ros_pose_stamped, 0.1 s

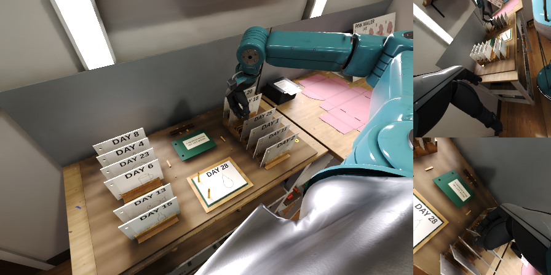R 383 -455 985, -45 -8 -89, 88 -18 -43, 14, tips 15 32 125, 21 61 126, 4 61 126. L 361 330 1055, 0 0 -100, -49 87 0, 96, tips 15 12 123, 21 -106 124, 4 -106 125. Base. Head -42 48. Camera 118 -53 1388, 50 -45 -74, -67 -74 0
right_pose: {position: {x: 0.3834, y: -0.4547, z: 0.9854}, orientation: {x: -0.742, y: -0.627, z: 0.203, w: 0.119}}
right_gripper: {position: 0.0137}
right_thumb: {thumb_x: 0.0151, thumb_y: 0.0325, thumb_z: 0.1247}
right_index: {index_x: 0.0207, index_y: 0.0612, index_z: 0.1258}
right_middle: {middle_x: 0.0044, middle_y: 0.0612, middle_z: 0.1256}
left_pose: {position: {x: 0.3614, y: 0.3303, z: 1.0550}, orientation: {x: -0.255, y: 0.967, z: -0.001, w: 0.001}}
left_gripper: {position: 0.0960}
left_thumb: {thumb_x: 0.0152, thumb_y: 0.0120, thumb_z: 0.1231}
left_index: {index_x: 0.0212, index_y: -0.1057, index_z: 0.1242}
left_middle: {middle_x: 0.0041, middle_y: -0.1062, middle_z: 0.1253}
base: {forward: 0.0000, left: 0.0000, turn_left: 0.000}
head: {pan: -0.738, tilt: 0.831}

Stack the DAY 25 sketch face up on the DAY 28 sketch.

right_pose: {position: {x: 0.3745, y: -0.5041, z: 0.9863}, orientation: {x: -0.761, y: -0.631, z: 0.145, w: 0.041}}
right_gripper: {position: 0.0141}
right_thumb: {thumb_x: 0.0151, thumb_y: 0.0326, thumb_z: 0.1247}
right_index: {index_x: 0.0207, index_y: 0.0611, index_z: 0.1258}
right_middle: {middle_x: 0.0044, middle_y: 0.0611, middle_z: 0.1256}
left_pose: {position: {x: 0.3612, y: 0.3302, z: 1.0552}, orientation: {x: -0.255, y: 0.967, z: 0.000, w: 0.001}}
